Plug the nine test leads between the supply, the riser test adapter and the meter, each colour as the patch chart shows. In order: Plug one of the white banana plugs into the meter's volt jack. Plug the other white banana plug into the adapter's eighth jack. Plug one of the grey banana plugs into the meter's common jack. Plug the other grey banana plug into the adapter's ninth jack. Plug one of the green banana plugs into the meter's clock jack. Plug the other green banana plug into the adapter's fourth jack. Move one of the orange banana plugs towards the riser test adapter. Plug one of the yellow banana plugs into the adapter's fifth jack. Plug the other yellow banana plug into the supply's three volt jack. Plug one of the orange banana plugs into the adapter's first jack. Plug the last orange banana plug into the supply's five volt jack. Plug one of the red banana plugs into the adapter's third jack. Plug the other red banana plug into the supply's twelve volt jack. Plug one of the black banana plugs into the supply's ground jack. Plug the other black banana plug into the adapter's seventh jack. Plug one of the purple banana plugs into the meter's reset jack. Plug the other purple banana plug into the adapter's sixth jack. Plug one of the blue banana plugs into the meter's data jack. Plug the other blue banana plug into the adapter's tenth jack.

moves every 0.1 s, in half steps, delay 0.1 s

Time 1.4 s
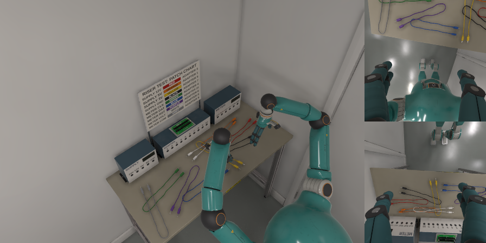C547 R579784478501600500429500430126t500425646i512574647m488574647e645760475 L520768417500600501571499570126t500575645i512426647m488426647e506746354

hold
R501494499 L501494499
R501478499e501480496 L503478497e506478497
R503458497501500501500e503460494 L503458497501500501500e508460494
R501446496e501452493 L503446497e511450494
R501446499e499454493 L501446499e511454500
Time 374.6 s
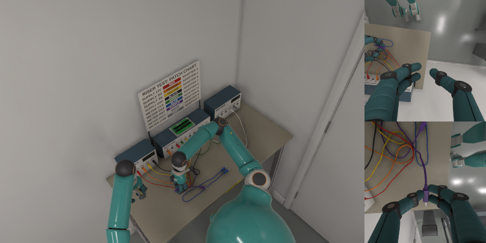C547 R469812426489599494546500411006t500490644i512513646m488512646e527765482 L427767388495600505426500433016t500517645i512484646m488483647e427743318

R507406538498576508500e545442495
R507404538497574510500e543442490
R508400536499574510500e538446486
R509396534502572513500e532444478
R507388525505562518500e525444472
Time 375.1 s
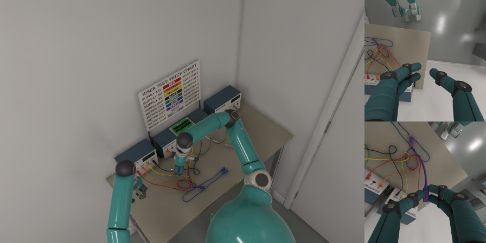C547 R471785437478597505477500403006t500490644i512513646m488512646e539749479 L427767388495600505426500433016t500517645i512484646m488483647e427743318

R505378512509548526500e522442467
R502374499514530531500e520442462
R502374488517514534500e520448462
R501376484519504535500e518454462
R499376481520502537500e518456462
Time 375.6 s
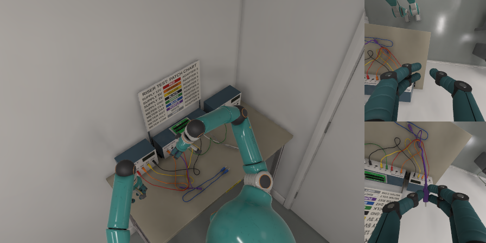C547 R471754437457587522453500412006t500490644i512513646m488512646e543737471 L427767388495600505426500433016t500517645i512484646m488483647e427742318

R500376479520500537500e516458461
R500376479522500538500e516462461
R499380481522500538500e514464460
R498380479520500537500
R498376479520500537500e496476463
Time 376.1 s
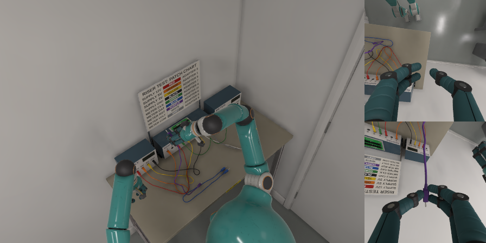C547 R470716432428558538453500412006t500490644i512513646m488512646e548724458 L427767388495600505426500433016t500517645i512484646m488483647e427742318

R498376480520500537500e490480464
R497378482518500537500e484484464
R498378480519500535500e470486460
R496380480517500532500e459490456
R495386482516500530500e454492451
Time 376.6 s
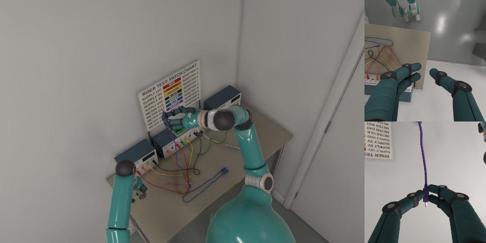C547 R469684427415528545453500412005t500490644i512513646m488512646e544720449 L427767388495600505426500433016t500517645i512484646m488483647e427743318

R496402486513500525500e456494451
R497424489511500518500e461496455
R498450493507500512500e474498469
R496480499e487502488
hold
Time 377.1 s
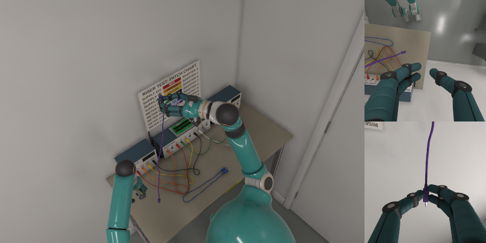C547 R468663424412510546454500411005t500490644i512513646m488512646e534719436 L427767388495600505426500433016t500517645i512484646m488483647e427743318

hold
Rt500523487m500479489
hold
hold
hold
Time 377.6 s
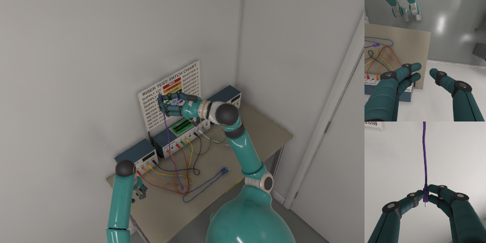C547 R468663424412509546453500411005t500490644i512513646m488512646e533719436 L427767388495600505426500433016t500517645i512484646m488483647e427743318

hold
hold
hold
hold
hold
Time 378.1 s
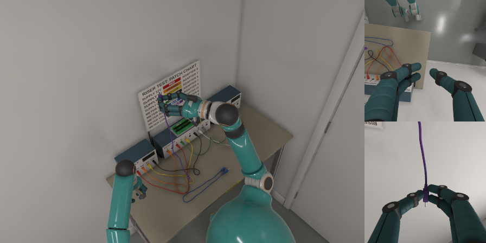C547 R468663424412509546453500411005t500490644i512513646m488512646e533719436 L427767388495600505426500433016t500517645i512484646m488483647e427743318

hold
hold
hold
hold
hold
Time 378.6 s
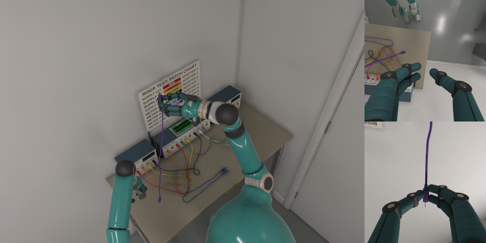C547 R468663424412509546453500411005t500490644i512513646m488512646e533719436 L427767388495600505426500433016t500517645i512484646m488483647e427743318

hold
hold
hold
hold
hold
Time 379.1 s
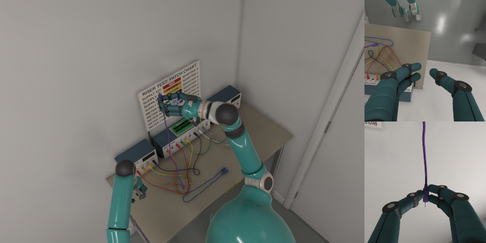C547 R468663424412509546454500411005t500490644i512513646m488512646e533719436 L427767388495600505426500433016t500517645i512484646m488483647e427743318

hold
hold
hold
hold
Ri500479490m500479490
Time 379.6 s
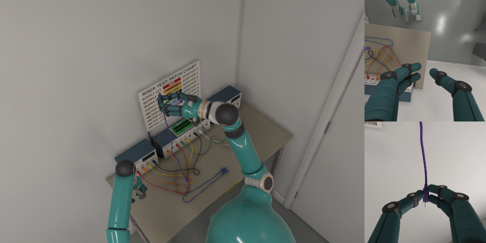C547 R468663424412509546454500411005t500490644i512513646m488512646e533719436 L427767388495600505426500433016t500517645i512484646m488483647e427743318

hold
hold
hold
hold
hold
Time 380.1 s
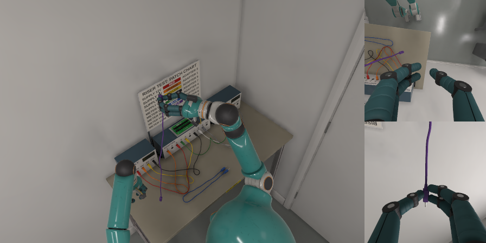C547 R468663424412509546454500411005t500490644i512513645m488512646e533719436 L427767388495600505426500433016t500517645i512484646m488483647e427743318

hold
hold
hold
hold
hold
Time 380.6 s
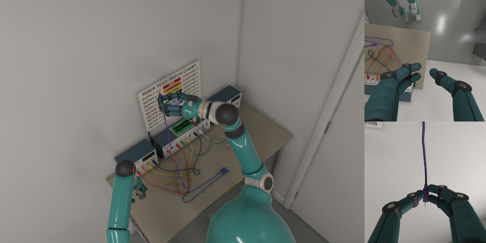C547 R468663424412509546454500411005t500490644i512513645m488512646e533719436 L427767388495600505426500433016t500517645i512484646m488483647e427743318

hold
hold
hold
hold
hold
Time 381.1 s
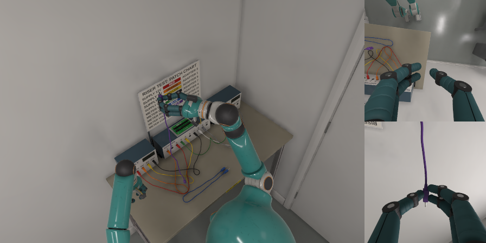C547 R468663424412509546454500411005t500490644i512513645m488512646e533719436 L427767388495600505426500433016t500517645i512484646m488483647e427743318

hold
hold
hold
hold
hold
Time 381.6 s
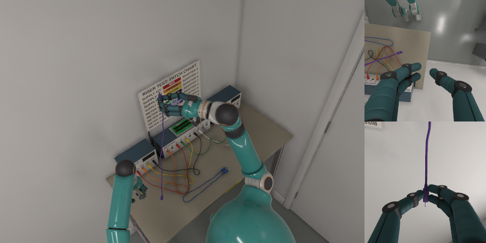C547 R468663424412509546454500411005t500490644i512513645m488512646e533719436 L427767388495600505426500433016t500517645i512484646m488483647e427743318

hold
hold
hold
hold
hold
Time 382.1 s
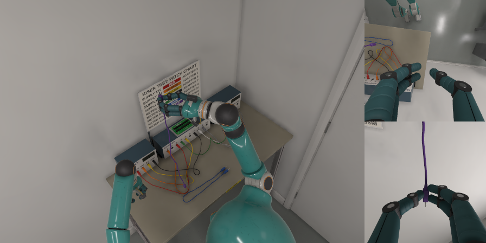C547 R468663424412509546454500411005t500490644i512513645m488512646e533719436 L427767388495600505426500433016t500517645i512484646m488483647e427743318

hold
hold
hold
hold
hold
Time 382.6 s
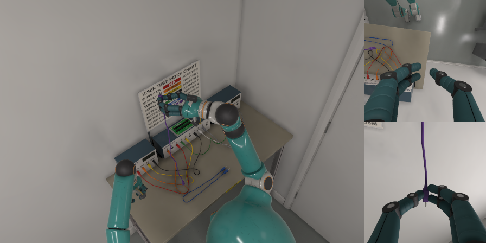C547 R468663424412509546454500411005t500490644i512513645m488512646e533719436 L427767388495600505426500433016t500517645i512484646m488483647e427743318

hold
hold
hold
Rt500522488
hold
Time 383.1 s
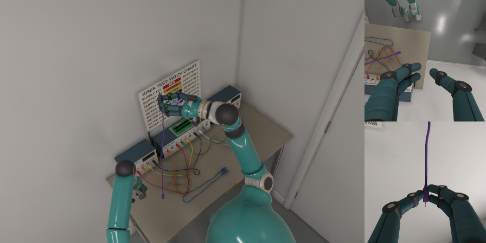C547 R468663424412509546454500411005t500490644i512513645m488512646e533719436 L427767388495600505426500433016t500517645i512484646m488483647e427743318

hold
hold
hold
hold
hold
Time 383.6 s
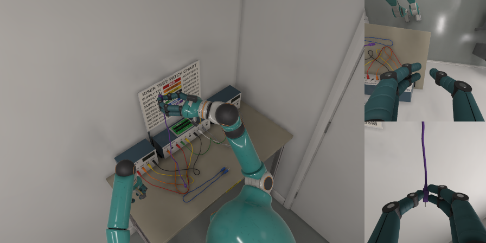C547 R468663424412509546454500411005t500490644i512513645m488512646e533719436 L427767388495600505426500433016t500517645i512484646m488483647e427743318

hold
hold
hold
hold
hold
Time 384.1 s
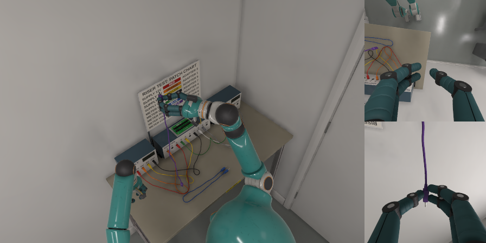C547 R468663424412509546454500411005t500490644i512513645m488512646e533719436 L427767388495600505426500433016t500517645i512484646m488483647e427743318

hold
hold
hold
hold
hold
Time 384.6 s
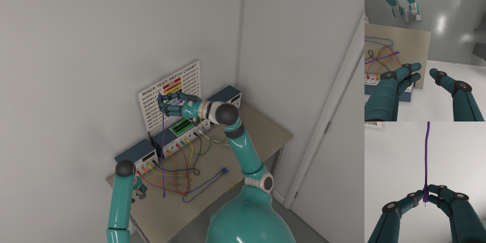C547 R468663424412509546454500411005t500490644i512513645m488512646e533719436 L427767388495600505426500433016t500517645i512484646m488483647e427743318

hold
hold
hold
hold
hold
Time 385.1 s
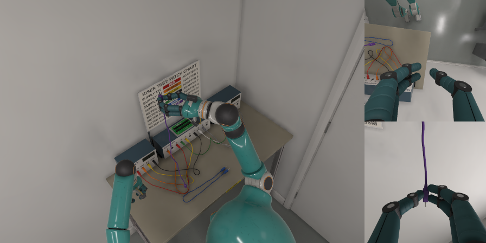C547 R468663424412509546454500411005t500490644i512513645m488512646e533719436 L427767388495600505426500433016t500517645i512484646m488483647e427743318

hold
hold
hold
hold
Ri500478489
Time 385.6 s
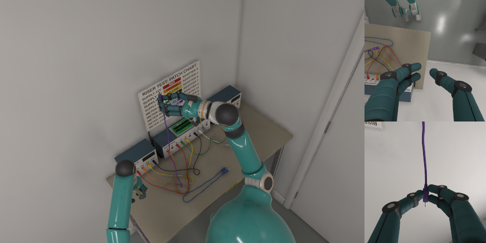C547 R468663424412509546454500411005t500490644i512513645m488512646e533719436 L427767388495600505426500433016t500517645i512484646m488483647e427743318

hold
hold
hold
hold
hold
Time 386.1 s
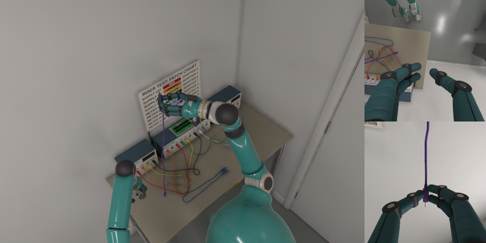C547 R468663424412509546454500411005t500490644i512513645m488512646e533719436 L427767388495600505426500433016t500517645i512484646m488483647e427743318

hold
hold
hold
hold
hold
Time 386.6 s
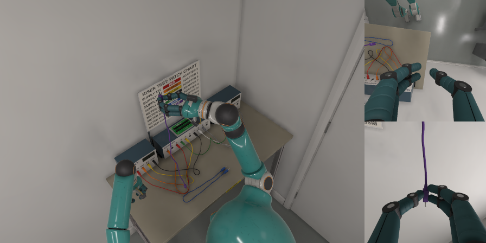C547 R468663424412509546454500411005t500490644i512513645m488512646e533719436 L427767388495600505426500433016t500517645i512484646m488483647e427743318

hold
hold
hold
hold
hold
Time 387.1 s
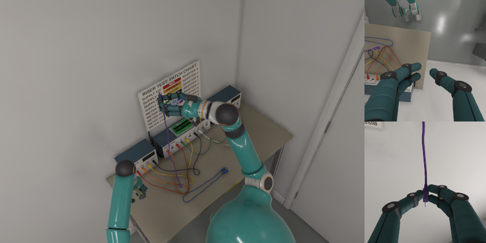C547 R468663424412509546454500411005t500490644i512513645m488512646e533719436 L427767388495600505426500433016t500517645i512484646m488483647e427743318

hold
hold
hold
hold
hold
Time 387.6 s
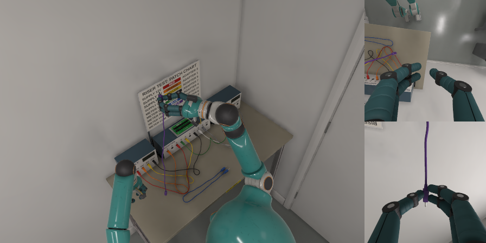C547 R468663424412509546454500411005t500490644i512513645m488512646e533719436 L427767388495600505426500433016t500517645i512484646m488483647e427743318

hold
hold
hold
hold
hold
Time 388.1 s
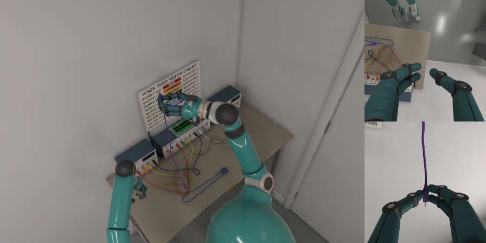C547 R468663424412509546454500411005t500490644i512513645m488512646e533719436 L427767388495600505426500433016t500517645i512484646m488483647e427743318

hold
hold
B502497500
B508491499
R501500504 B515483499
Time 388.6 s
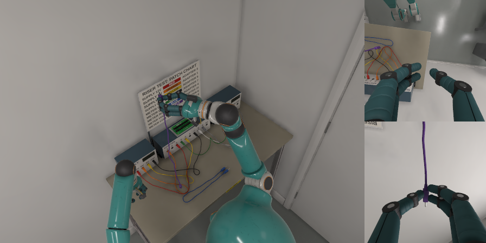C547 R468662425412509546453500412005t500490644i512513645m488512646e533719439 L427767389495600506426500433016t500517645i512484646m488483647e427743320

B520476499
B523471498
B524470498
B522473498
Rt500516493i500482492m500483493 B517479499
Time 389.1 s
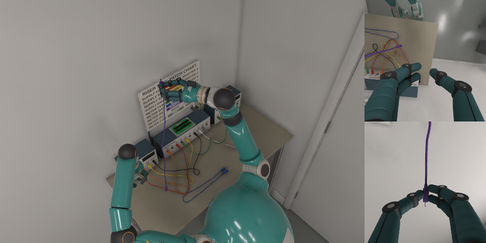C547 R468663446412509547453500412005t500490644i512513645m488512646e534719457 L427767411495600505425500433016t500517645i512484646m488483647e427743340

Rt500514494i500484492m500485493 B511487499
hold
Rt500516493i500485493
hold
hold
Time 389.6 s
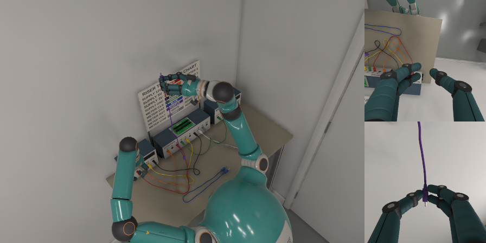C547 R468662449412509547453500412006t500488645i512512645m488511645e534719462 L427767414495600506425500434016t500517645i512484646m488483647e426743344

hold
hold
hold
hold
hold
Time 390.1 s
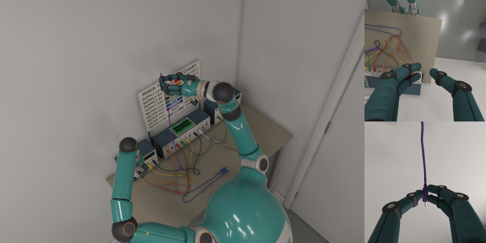C547 R468663450412509547453500412006t500488645i512512645m488511645e534719462 L427767414495600505425500434016t500517645i512484646m488483647e426743345

hold
hold
hold
Rt500517492i500486494m500486494
hold
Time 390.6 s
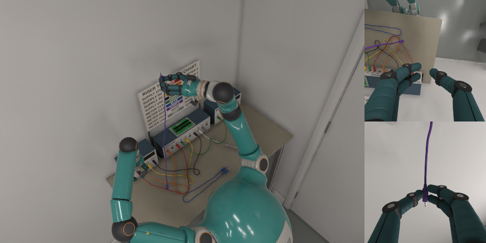C547 R468663450412509547453500412006t500488645i512512645m488511645e534719462 L427767414495600505425500434016t500517645i512484646m488483647e426743345

hold
hold
hold
hold
hold
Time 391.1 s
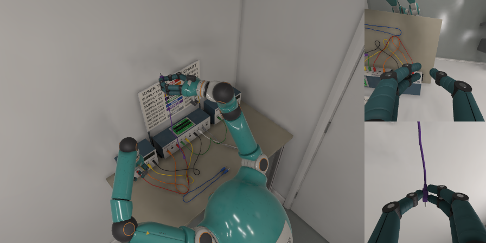C547 R468663450412509547453500412006t500488645i512512645m488511645e534719462 L427767414495600505425500434016t500517645i512484646m488483647e426743345

hold
hold
hold
R528502525
R558504550
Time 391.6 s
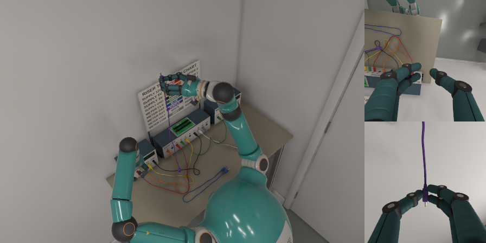C547 R470663451412509547453500412006t500488645i512512645m488511645e535719464 L427767414495600505425500434016t500517645i512484646m488483647e426743345

R571508563499500498500t500519491
R570510560t500520489i500484493m500485493
R569514558497500495500t500523488i500482492m500483492
R567520557t500524487i500481491m500482492
R567524557497500495500t500525486i500480490m500480491
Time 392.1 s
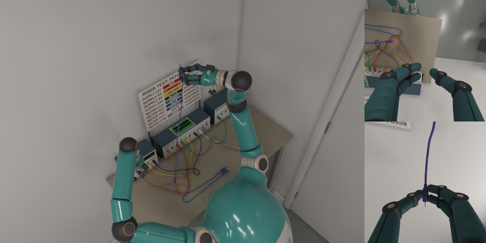C547 R489666468412512547453500412006t500489645i512512645m488511645e544723479 L427767414495600505425500434016t500517645i512484646m488483647e426743344

R568528560496500493500
R569530558496500493500e550520544
R569534558496500491500e562524545
R569540558495500490500e571526544
R569544558495500490500e574532540
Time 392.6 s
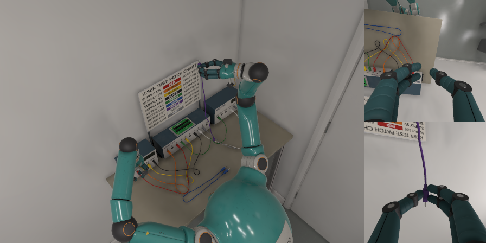C547 R508676484413519546453500412006t500489645i512512645m488511646e559730492 L427767414495600506425500434016t500517645i512484646m488483647e426742344

R568548560493500490500e575536536
R561554553493500488500e572538532
R539568532494500486500e558540530
R513588512492500483500e542544529
R502606507488502478500e540546528
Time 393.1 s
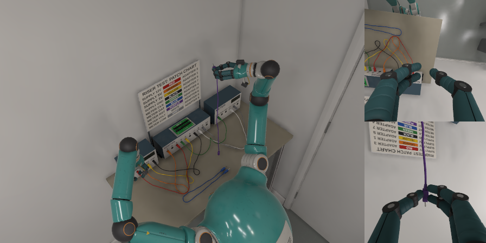C547 R521694494417532545453500412006t500489645i512512645m488511646e576742502 L427767414495600505425500434016t500517645i512484646m488483647e426743345

R504616514485506475500e545548524
R510620522482508470500e554546516
R514620529480512467500e554542508
R520616533477514464500e554536501
R521614535475514464500e551532496
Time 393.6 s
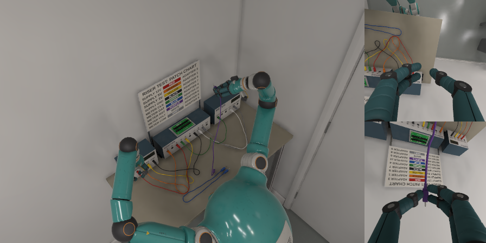C547 R525728501434561544444500417006t500489645i512512645m488511646e591754505 L427767414495600505425500434016t500517645i512484646m488483647e426743345

R520614537475516465500e545532496
R520616539473516465500e538532497
R519616541473516465500e532532497
R521616544472514467500e527536500
R525614549475514472500
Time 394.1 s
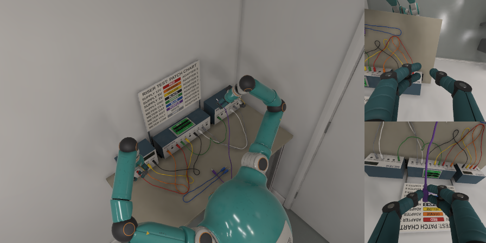C547 R531760511464588532433500426006t500489645i512512645m488511646e602763505 L427767414495600505425500434016t500517645i512484646m488483647e426743345

R530610555478512477500
R538604563480510482500e539540487
R544596571486508485500e544532479
R546592576489508486500
R546590576490506491500i500481491m500481491
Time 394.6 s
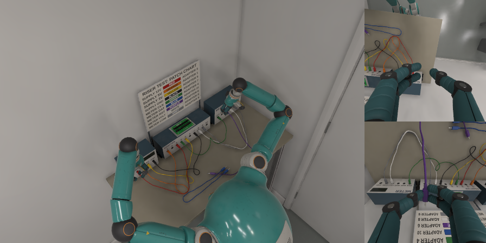C547 R542789529483597519426500433006t500489645i512512645m488511646e612774501 L427767414495600505425500434016t500517645i512484646m488483647e426742344

R548590579490506491500
R548590579490506491500
R546590578492506491500
R546590578492506491500e499506502
R544590577492504491500e488502511
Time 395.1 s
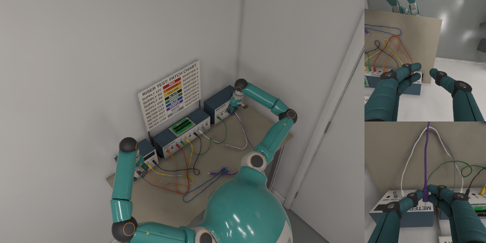C547 R556814550492599509423499437006t500489645i512512645m488511646e616776498 L427767414495600505425500434016t500517645i512484646m488483647e426743344

R536590577492504491500e475494520
R518592574492504493500e461488528
R499588566493504494500
R482574553
R474556540501500498500
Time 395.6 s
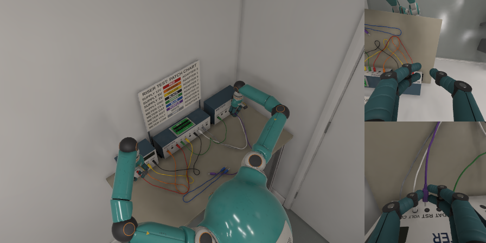C547 R560838568498600502420500439006t500489645i512512645m488511646e605774506 L427767415495600505425500434016t500517645i512484646m488483647e426743345

R475538528
R482524520
R489510509t500523487i500483492m500483492
R497502503500500500500t500518491i500487495m500487494
hold
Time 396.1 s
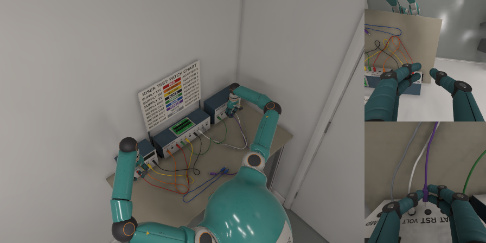C547 R556844573498600502421500439006t500489645i512512645m488511646e598774510 L427767414495600505425500434016t500517645i512484646m488483647e426743345

hold
hold
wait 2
R496502501502492501500
R491502504503486503500
R489502509
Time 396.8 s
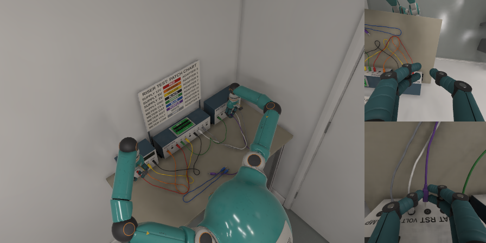C547 R556844573498600503423500436006t500489645i512513645m488512646e598774510 L427767414495600505425500434016t500517645i512484646m488483647e426743345

R488500513
R490500514
R493500510
R493500510
R490500512
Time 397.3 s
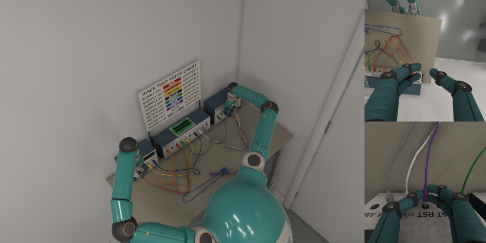C547 R553844576497600503425500434006t500489645i512513645m488512646e594774512 L427767414495600505425500434016t500517645i512484646m488483647e426743345

R488500513
R487498515t500520489i500484493m500484493
R487500517502498501500t500523487i500482492m500482492
R485500516502496501500t500525486i500480491m500480491
R482498518500500500500e471494508
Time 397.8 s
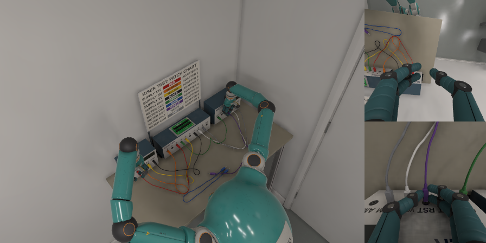C547 R552844578498600503425500434006t500489645i512513645m488512646e591774513 L427767414495600505425500434016t500517645i512484646m488483647e426743345

R482498520500504500500
R485498516503502503500
R485500514507498506500
R485500516505498504500
R485498514
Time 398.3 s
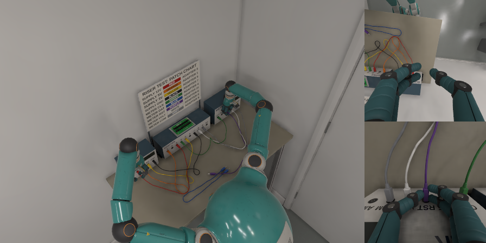C547 R551844579497600503425500434006t500490645i512513646m488512646e588773514 L427767414495600506425500434016t500517645i512484646m488483647e426743345

R491498508502500501500
R495498503
R496500501
R498500499
hold
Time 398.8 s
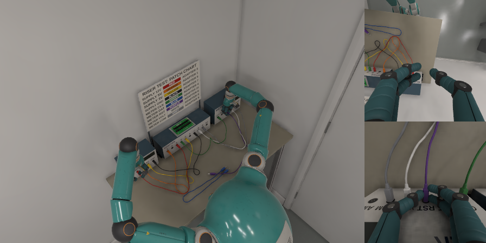C547 R551844579498600503425500434006t500490645i512513646m488512646e590773514 L427767414495600505425500434016t500517645i512484646m488483647e426743345

hold
Rt500519490i500485494m500484493 L517500486500494500500
Rt500507497i500495498m500495498 L535500473500486500500
Rt500499500i500501500m500501500 L546498465500484500500
R498494499t500498500i500502500m500502500 L546498464498482499500
